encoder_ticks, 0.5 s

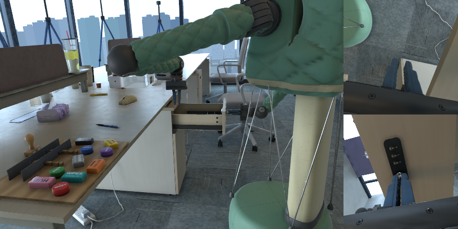R joints 3 63 -71 115 -102 -49 48, 450 -250 605, 87 49 0, 0 0 -100, 4. L joints 66 58 -91 133 68 -89 15, 509 229 775, -5 9 -99, 87 49 0, 14. Torso joints 636. Base. Camera -412 1295 1140, 64 -71 -29, -75 -66 -5
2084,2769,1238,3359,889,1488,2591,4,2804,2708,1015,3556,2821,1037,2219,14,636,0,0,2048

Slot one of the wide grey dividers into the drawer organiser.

2083,2769,1238,3358,891,1486,2591,0,2823,2942,1021,3585,2855,1066,2023,14,637,0,0,2048
